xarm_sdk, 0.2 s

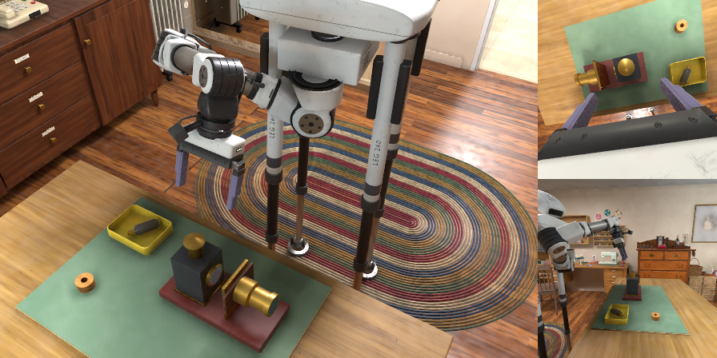R 651 -72 277, 32 -5 -94, -13 -99 1, 109. Base. Camera 1250 322 946, -68 -30 -67, -40 92 0
arm.set_servo_cartesian([651.1, -72.4, 276.5, 179.4, -19.2, -7.4])
arm.set_gripper_position(844)
base.move(0.0, 0.0, 0.0)

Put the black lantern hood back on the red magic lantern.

finish()
